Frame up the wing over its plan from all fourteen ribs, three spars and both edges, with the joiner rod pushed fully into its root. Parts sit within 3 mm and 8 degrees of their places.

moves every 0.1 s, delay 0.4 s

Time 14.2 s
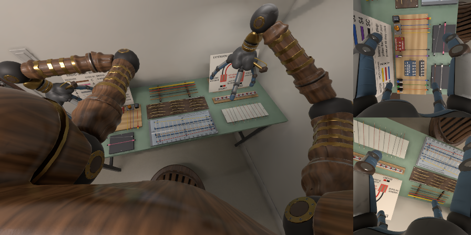C560 R577614374500600500404500527195t500390679i646500657m500609679r354500657e638585301 L366639351532594513579481441196t500610679i610500679m500390679r390500679e443580366

R468519463500515501500e508470497
R467520461500516501500e503483500
R466521460499516501500e496505504
R466522461499516502500e492517506
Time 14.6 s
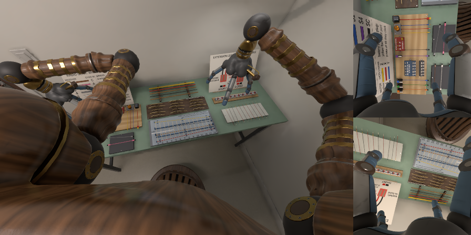C560 R570619367501600500407501538195t500390679i646500657m500609679r354500657e642578299 L366639351532594513579481441196t500610679i610500679m500390679r390500679e443580366

R466521461500515502500e488519508
R466522460500515501500e486520510
R466520461499515501500e483520512
R468519464499515501500e483520512 L500499498
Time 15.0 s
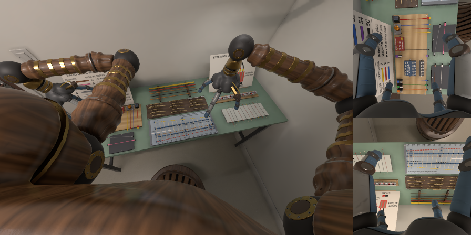C560 R555628351501600501419501559195t500390679i646500657m500609679r354500657e644571299 L366639351532594513579481441196t500610679i610500679m500390679r390500679e443580367

R474517469499512501500
R479514474499509501500
R486509482500507500500
R492505488500504500500
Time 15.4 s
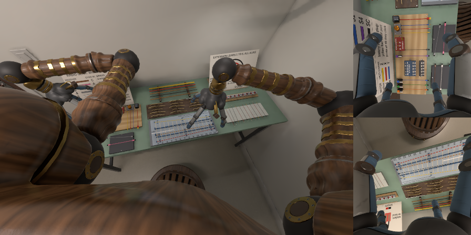C560 R540638335501600501436500577195t500390679i646500657m500609679r354500657e638579303 L366639351532594513579481441196t500610679i610500679m500390679r390500679e443580366

R497502494
hold
hold
hold
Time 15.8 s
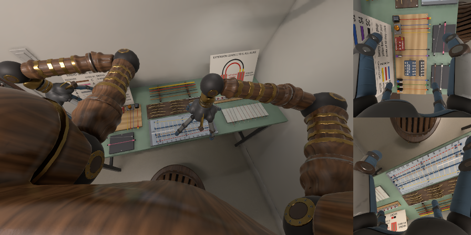C560 R530644324501600500449500586195t500390679i646500657m500609679r354500657e632585307 L366639351532594513579481441196t500610679i610500679m500390679r390500679e443580366

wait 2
R501499498
hold
R501499498
hold
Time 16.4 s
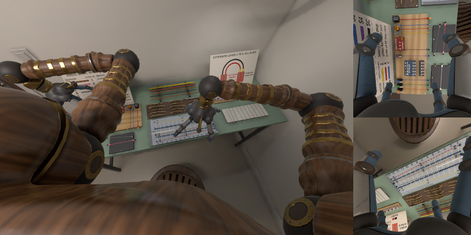C560 R529644322500600500450500586195t500390679i646500657m500609679r354500657e631586308 L366639351532594513579481441196t500610679i610500679m500390679r390500679e443580367

hold
B501499502
B504494512
B510488527
B517481543
B522476554
B525472563
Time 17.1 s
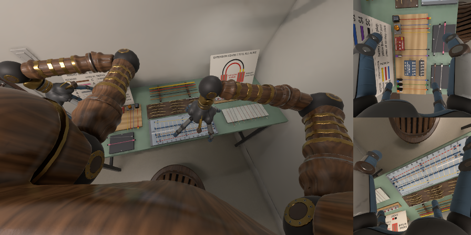C560 R529644322500600500450500586195t500390679i646500657m500609679r354500657e631586307 L366639351532594513579481441196t500610679i610500679m500390679r390500679e444580367

B527470568
B527469569
B525471566
B523475559
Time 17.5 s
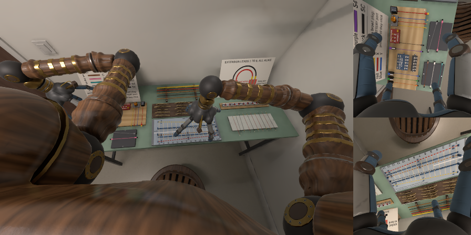C560 R530644323500600500450500586195t500390679i646500657m500609679r354500657e632586304 L366639351532594512579481441196t500610679i610500679m500390679r390500679e446580367

B519480548
B513485534
B506492519
hold
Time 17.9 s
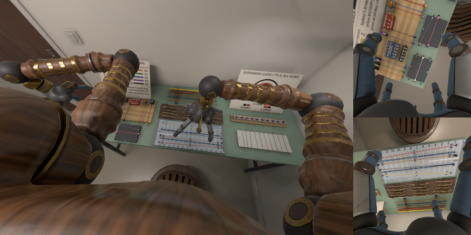C560 R529644322500600500450500586195t500390679i646500657m500609679r354500657e631586304 L365639351532594513579481441196t500610679i610500679m500390679r390500679e444580367

hold
hold
hold
hold
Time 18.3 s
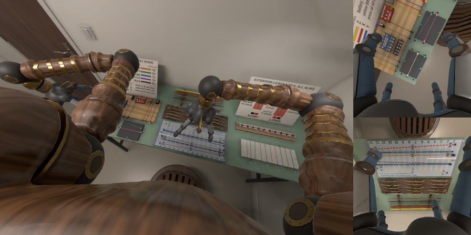C560 R529644322500600500450500586195t500390679i646500657m500609679r354500657e630586307 L365639351532594513579481441196t500610679i610500679m500390679r390500679e443580366

hold
hold
hold
hold
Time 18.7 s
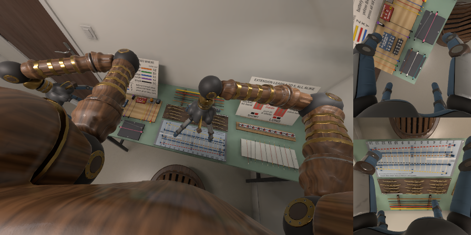C560 R529644322500600500450500586195t500390679i646500657m500609679r354500657e631586308 L366639351532594513579481441196t500610679i610500679m500390679r390500679e444580367

hold
L500498499
L499498499500500501500
L497497498499500502500
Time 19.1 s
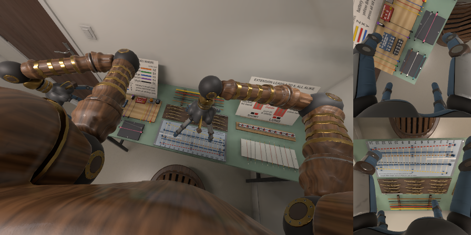C560 R529644322500600500450500586195t500390679i646500657m500609679r354500657e631586308 L366639351532594513579481441196t500610679i610500679m500390679r390500679e443580367

L495496498499500503500e503506499
L493495498499500504500e502509498
L491495498499500505500e502509498
L490494499499500505500e501509498
L489493499499500506500e502509498
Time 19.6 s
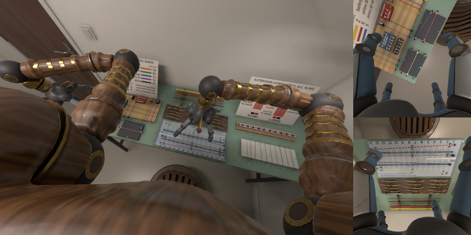C560 R529644322500600500450500586195t500390679i646500657m500609679r354500657e631586308 L365639351531594512579482442196t500610679i610500679m500390679r390500679e443580366

L488491499498500507500e501511497
L487490499498500508500e503512497
L486490500498500508500e501515496
L486488501498500509500e502514496
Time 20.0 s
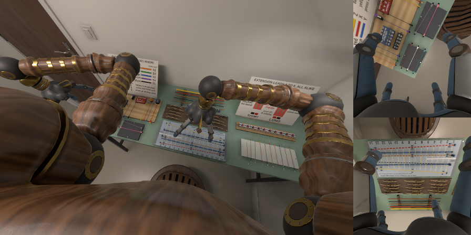C560 R529644322500600500450500586195t500390679i646500657m500609679r354500657e631586308 L360637351524596510580486442196t500610679i610500679m500390679r390500679e443584366

L485487501497501510500e502516495
L485486503497501510500e503517495
L486485504498502511500e502518494
L486483506498502512500e502520493
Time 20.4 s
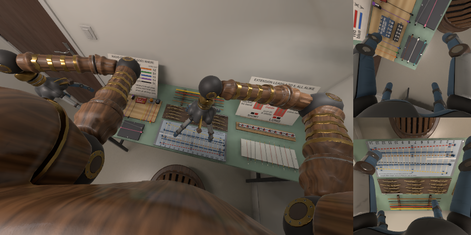C560 R529644322500600500450500586195t500390679i646500657m500609679r354500657e631586308 L354633351513599507581493442196t500610679i610500679m500390679r390500679e443589364

L487482508497502512500e502521492
L489482509497503512500e502522491
L491482511498504513500e502523490
L493482514498504513500e503522490
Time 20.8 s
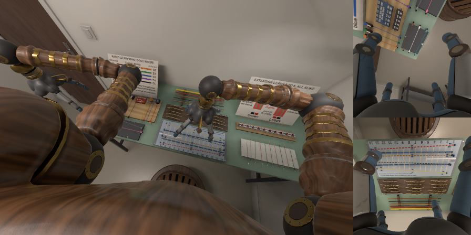C560 R529644322500600500450500586195t500390679i646500657m500609679r354500657e631586308 L346627353498600502580503441196t500610679i610500679m500390679r390500679e443596362

L496481517497504513500e503524489
L498481519497505514500e502525487
L501483521498506514500e503526485
L506484524498507514500e503526484
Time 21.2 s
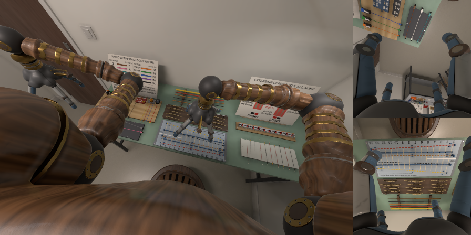C560 R529644322500600500450500586195t500390679i646500657m500609679r354500657e631586308 L340620357480598498576515437196t500610679i610500679m500390679r390500679e443605358

L510486526497508514500e503526484
L514488529497509513500e503526483
L518491531498510513500e502526481
L523495532498511513500e503527479
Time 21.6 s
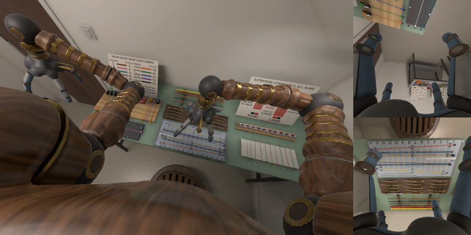C560 R529644322500600500450500586195t500390679i646500657m500609679r354500657e631586308 L339612366460592496567526430196t500610679i610500679m500390679r390500679e443615353

L528499533498511512500e503527478
L532502533498511511500e502525478
L534504532500511510500e500524477
L535506531503511508500e497522478
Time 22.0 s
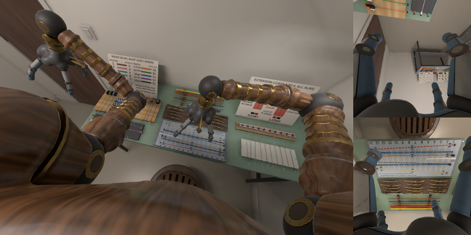C560 R529644322500600500450500586195t500390679i646500657m500609679r354500657e631586308 L344606380442581498551535421196t500610679i610500679m500390679r390500679e444627346

L535505528507509506500e494520480
L531502524512507502500e489516482
L526498521518505498500e483512485
L521493517521502494500e479508489
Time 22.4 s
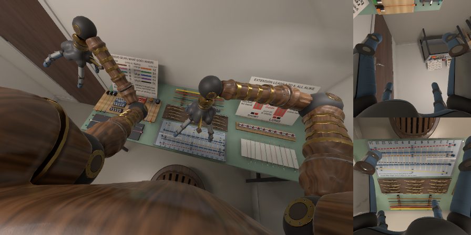C560 R529644322500600500450500586195t500390679i646500657m500609679r354500657e631586308 L356607395429570507531540414196t500610679i610500679m500390679r390500679e444638336

L516490513522501491500e477504493
L511488509521501490500e476502494
L508487507518502489500e475501495
L508487506516503489500e474499496
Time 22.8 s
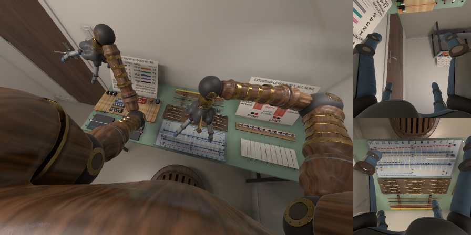C560 R529644322500600500450500586195t500390679i646500657m500609679r354500657e631586308 L370608408427564525520555419196t500610679i610500679m500390679r390500679e439645328

L508489505514505489500e474499495
L507492504511506489500e474498494
L506493503508508490500e474497494
L506494502506509491500e474497493
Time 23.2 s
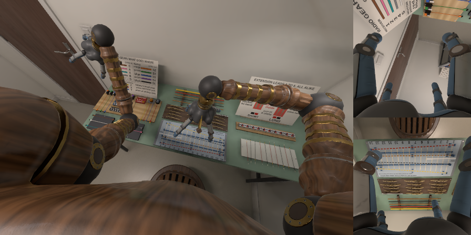C560 R529644322500600500450500586195t500390679i646500657m500609679r354500657e631586308 L377604414436563544529573438196t500610679i610500679m500390679r390500679e429646325

L506496500504510491500e474497492
L505497499503511492500e474497491
L506498498502511492500e474497491
L507499497501511492500e474496491
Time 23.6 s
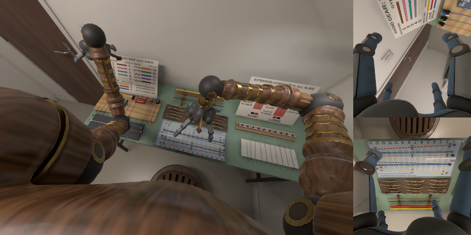C560 R529644322500600500450500586195t500390679i646500657m500609679r354500657e631586308 L381602417450563559536577448196t500610679i610500679m500390679r390500679e418646322

L507499496500511493500e475494491
L507499496499510493500e475493491
L507500496499509492500e474492491
L507502496498508491500e473491491
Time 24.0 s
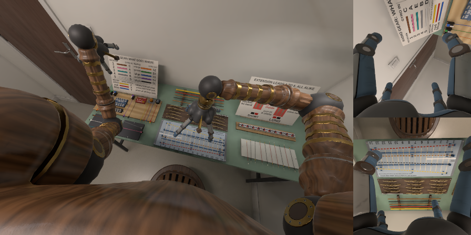C560 R529644322500600500450500586195t500390679i646500657m500609679r354500657e631586308 L385602418467566568537575445196t500610679i610500679m500390679r390500679e408645318

L507504496496507491500e473489492
L506505497495506491500e473487493
L504508497494504490500e472487492
L502510495493502490500e472486491
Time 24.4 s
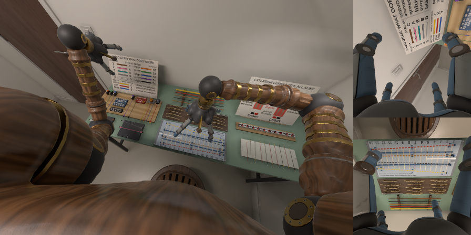C560 R529644322500600500450500586195t500390679i646500657m500609679r354500657e631586308 L389603417484569570536571439196t500610679i610500679m500390679r390500679e397643314

L500511494492501490500e472484491
L498512493491500490500e473483490
L496514492490498490500e474483490
L495515490490497491500e475483489
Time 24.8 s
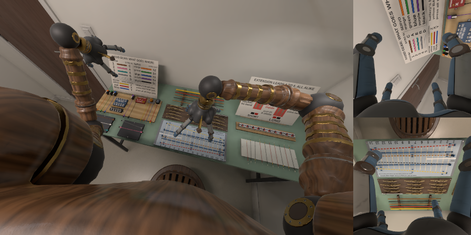C560 R529644322500600500450500586195t500390679i646500657m500609679r354500657e631586308 L393607417499575566540561431196t500610679i610500679m500390679r390500679e386639310

L493516488490496491500e476484488
L491516486489496491500e477484488
L490516485489495492500e479484488
L490515485489494493500e481484488
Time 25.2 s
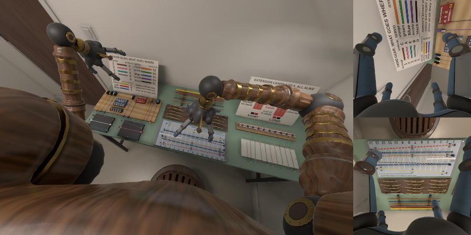C560 R529644322500600500450500586195t500390679i646500657m500609679r354500657e631586308 L393615414510583555549544425196t500610679i610500679m500390679r390500679e375632305

L490514484490494493500e483485488
L489514483490494493500e484487488
L489513483490494493500e485487489
L490512484491494494500e487488490
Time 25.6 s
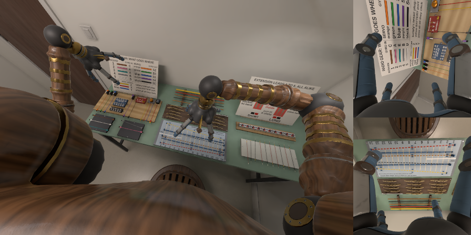C560 R529644322500600500450500586195t500390679i646500657m500609679r354500657e632586308 L390623408517589542558525423196t500610679i610500679m500390679r390500679e365626299

L491511484491494495500e488488490
L491510484492494495500e490490491
L491508485493495496500e491491492
L492508486493495496500e492491493
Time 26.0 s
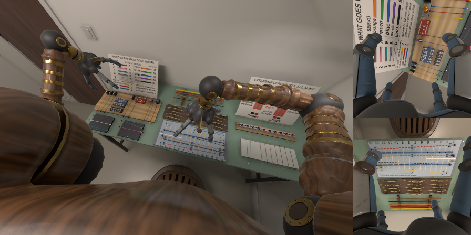C560 R529644322500600500450500586195t500390679i646500657m500609679r354500657e632586308 L386630401523593530568507427196t500610679i610500679m500390679r390500679e358621293

L493506488494496497500e493492494
L495505489495496497500e494493495
L495504490496496498500e495494496
L496503492496497498500e497496497
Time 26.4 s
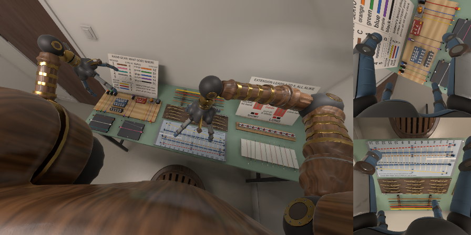C560 R530644323500600500450500586195t500390679i646500657m500609679r354500657e632586308 L382635395527594521574493433196t500610679i610500679m500390679r390500679e353617288

L498502494497498498500e498496499
L499501495e498497499
L499500496
hold
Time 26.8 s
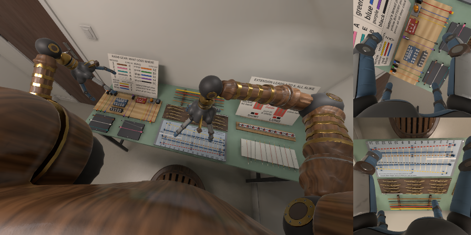C560 R530644323500600500450500586195t500390679i646500657m500609679r354500657e632586308 L379638390530594515578485439196t500610679i610500679m500390679r390500679e350614284

hold
hold
hold
hold
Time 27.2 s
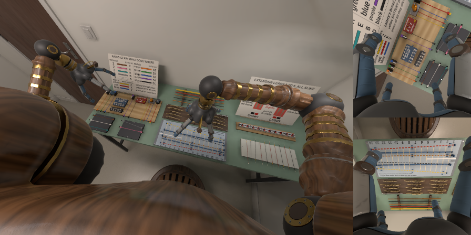C560 R530644323500600500450500586195t500390679i646500657m500609679r354500657e632586308 L378639388532594513579481441196t500610679i610500679m500390679r390500679e349613283

L501497498
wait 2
R501502499t500501500
R501517499t500507500m500494500
R501537499t500512500m500489500
R501564499t500511500m500489500e500532487
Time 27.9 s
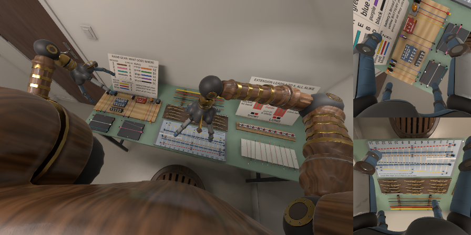C560 R530644323500600500450500586195t500390679i646500657m500609679r354500657e632586308 L378639388532594513579482441196t500610679i610500679m500390679r390500679e349613283

R501581500t500509500m500489500e498537484
R502571505501502500500t500506500m500489500e497533486
R504548514501505500500t500505500m500489500e497522491
R507524530501510501500t500505500m500489500e497510497
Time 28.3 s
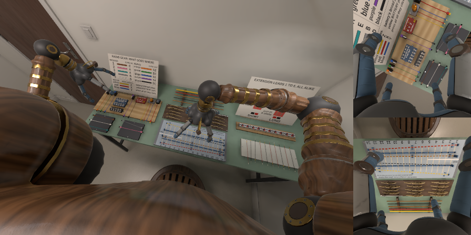C560 R530653323501600500450500586187t500397679i646500657m500604679r354500657e632591306 L378639388532594513579482441196t500610679i610500679m500390679r390500679e349613283

R509507543501515501500t500506500m500489500e496503502
R511499553501518501500t500507500m500489500e493500506
R512498557501519500500t500508500m500489500e490499509
R512499558501519500500t500508500m500489500e487499511
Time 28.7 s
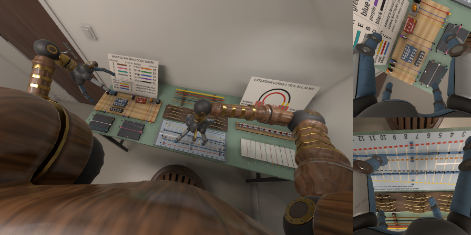C560 R530682326501600499453501588163t500407679i646500657m500590679r354500657e630604301 L378639388532594513579482441196t500610679i610500679m500390679r390500679e349613283

R512500559501519500500t500508500m500489500e485499513 L501499498
R512500559501519500500t500508500m500488500e482498515
R512501558502519500500t500508500m500488500e480498516
R511503554502517500500t500508500m500488500e479497516
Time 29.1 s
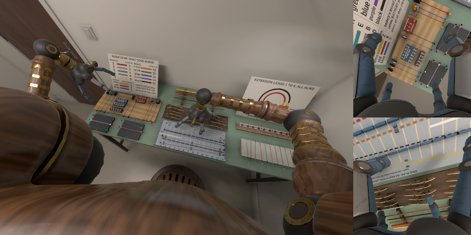C560 R535684348500600499477501597142t500415679i646500657m500577679r354500657e628605303 L378639388532594513579482441196t500610679i610500679m500390679r390500679e349613283

R510504548502515500500t500509500m500488500e478498516
R507502535502511500500t500511500m500487500e482498512
R505502521502507500500t500512500m500487500e488499508
R503500509502504500500t500512500m500487500
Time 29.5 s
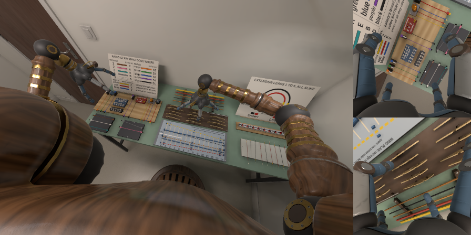C560 R540684375500600499506501600118t500425679i646500657m500563679r354500657e620604309 L378639388532594513579482441196t500610679i610500679m500390679r390500679e349613282

Rt500513500m500487500
Rt500513500m500487500
Rt500513499m500487499
R500500499t500513499m500486499
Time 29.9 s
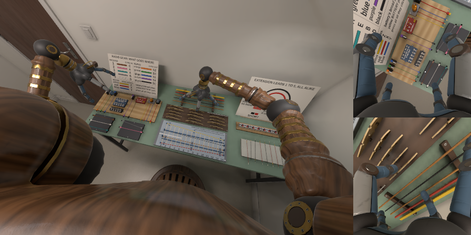C560 R544686391500600499523501597091t500438679i646500657m500549679r354500657e613603314 L378639388532594513579482441196t500610679i610500679m500390679r390500679e349613282

Rt500513500m500487500
Rt500511500m500488500
Rt500511500m500489499
Rt500512500m500493499
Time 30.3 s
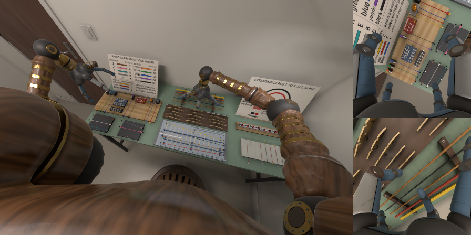C560 R544686392500600500525500597060t500454679i646500657m500534679r354500657e613603314 L378639388532594513579482441196t500610679i610500679m500390679r390500679e349613282

Rt500512500
Rt500512500m500498500
Rt500503498i499500501m500493497r501500501
Rt500511493i494500505m500479488r506500505
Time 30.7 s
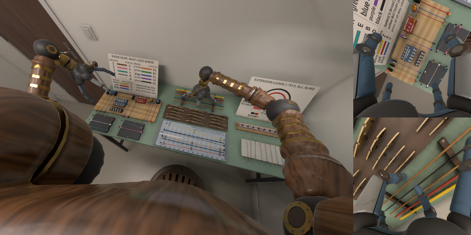C560 R544686392500600500524500597031t500469679i646500657m500520679r354500657e613603314 L378639388532594513578482441196t500610679i610500679m500390679r390500679e349613282

Rt500502499i499500500m500498499r501500500
Rt500510496i496500503m500491494r504500503
Rt500515492i493500505m500485488r507500505
Rt500519488m500477482
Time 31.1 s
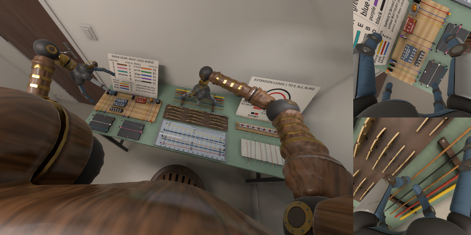C560 R544686392500600500524500597013t500482679i646500657m500515678r354500657e613603314 L378639388532594513578482441196t500610679i610500679m500390679r390500679e349613282

Rt500494503i505500497m500509505r495500497
Ri503500498m500508504r497500498
Ri499500501m500508504r501500501
Rt500501500i494500505m500499500r506500505
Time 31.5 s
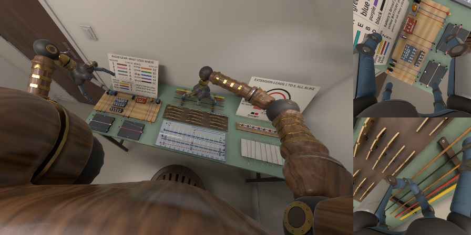C560 R544686392500600500524500597000t500490674i641500661m500505672r359500661e613603314 L378639388532594513579482441196t500610679i610500679m500390679r390500679e349613282

Rt500509494i493500505m500487492r507500505
Rt500516490i492500506m500477485r508500506
Ri492500505m500481487r508500505
Rt500507496i492500505m500490493r508500505
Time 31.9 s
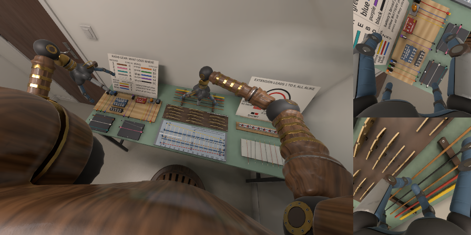C560 R544686392500600500524500597007t500485677i641500661m500511676r359500661e613603314 L378639388532594513579482441196t500610679i610500679m500390679r390500679e349613282

Rt500501500i492500505m500499499r508500505
Rt500494503i492500505m500507504r508500505
Rt500493503i491500505m500509504r509500505
Ri497500501r503500501
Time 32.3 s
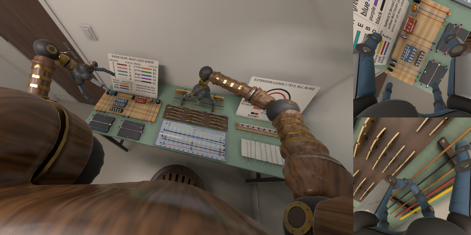C560 R544686392500600500524500597000t500490674i632500668m500504672r368500668e613603314 L378639388532594513578482441196t500610679i610500679m500390679r390500679e349613282

Rt500504498i504500498m500495497r496500498
Rt500514492i505500497m500481488r495500497
Rt500522486i502500499m500470478r498500499
Ri496500502r504500502
